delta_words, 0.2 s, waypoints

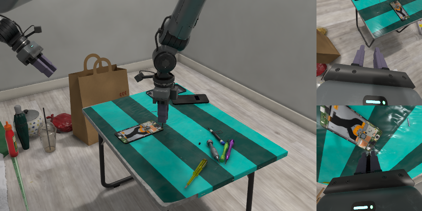R 18 588 1019, -1 100 0, 24 0 97, 13. L -402 500 1214, 69 72 -5, -7 0 -100, 29. Base. Camera 637, 0 47 88, 100 0 0

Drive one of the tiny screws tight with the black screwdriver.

R down 5 cw 10 close 13 L left 1 B500500500
